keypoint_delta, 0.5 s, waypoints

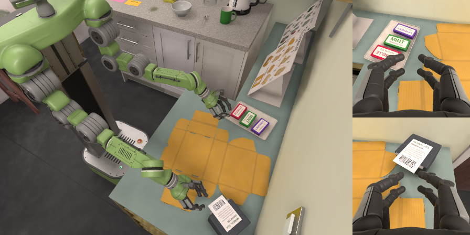R 64 883 234, 70 67 -26, -35 0 -94, 28, tips 18 -22 147, 18 22 147, -18 22 147, -18 -22 147. L 224 884 670, 70 67 -26, -35 0 -94, 28, tips 18 22 147, 18 -22 146, -18 -22 146, -18 22 147. Base. Camera 976, -3 81 59, 100 4 0

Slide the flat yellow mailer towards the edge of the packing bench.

R501523500500501503497501495t500501499i500500500m500500500r500499500 L502523500498500495501500504t500501500i500500501m500500501r500500500 B500500500
